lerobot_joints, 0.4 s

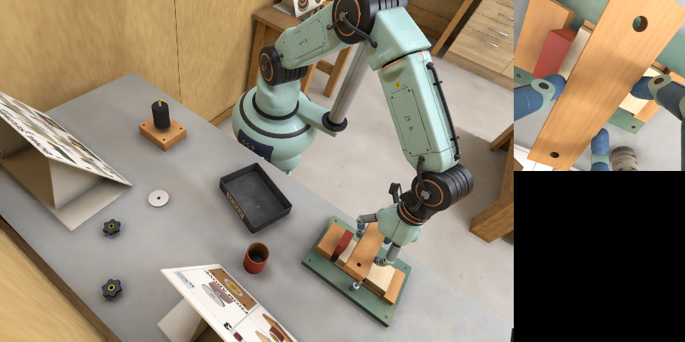R joints -57 33 87 -7 56 -23, 291 466 985, -1 0 -100, 11 99 0, 60, tips 0 -40 146, 31 19 146, -32 19 147. Torso joints 280. Base. Camera 757 289 1609, -59 -22 -77, -51 85 16
{"j1.pos": -57.2, "j2.pos": 33.2, "j3.pos": 87.0, "j4.pos": -7.3, "j5.pos": 56.4, "j6.pos": -22.7, "grip.pos": 42, "thumb_x.pos": 0.0, "thumb_y.pos": -40.2, "thumb_z.pos": 146.5, "index_x.pos": 31.3, "index_y.pos": 19.2, "index_z.pos": 146.4, "middle_x.pos": -32.1, "middle_y.pos": 19.4, "middle_z.pos": 146.7, "t1.pos": 279.7, "forward.pos": 0.0, "left.pos": 0.0, "turn_left.pos": 0.0}

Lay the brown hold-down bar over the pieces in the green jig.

{"j1.pos": -58.9, "j2.pos": 38.2, "j3.pos": 80.7, "j4.pos": -7.8, "j5.pos": 56.9, "j6.pos": -21.6, "grip.pos": 32, "thumb_x.pos": 0.0, "thumb_y.pos": -30.5, "thumb_z.pos": 144.5, "index_x.pos": 28.3, "index_y.pos": 14.0, "index_z.pos": 145.2, "middle_x.pos": -28.5, "middle_y.pos": 12.6, "middle_z.pos": 145.2, "t1.pos": 279.7, "forward.pos": -0.1, "left.pos": -0.2, "turn_left.pos": 0.0}
